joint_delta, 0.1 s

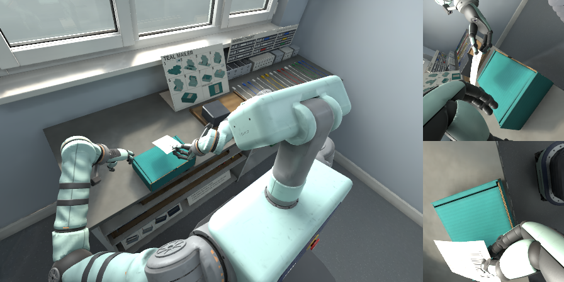R joints 84 47 -81 129 58 -83 -71, 479 -9 879, 86 47 -20, -22 -2 -97, 0, tips 13 36 104, 19 44 105, 4 44 105. L joints 45 43 -12 102 112 -107 -19, 523 189 871, 21 0 -98, -1 100 0, 49, tips 12 -8 105, 17 -70 105, 4 -70 106. Torso joints 179. Base. Camera 44 280 1537, 44 -50 -75, -63 -76 14

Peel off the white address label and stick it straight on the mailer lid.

R498460492447522521487500t503519492i498490496m500494497 L530469464477470510524495t500496500i500502500m500501500 B500500500
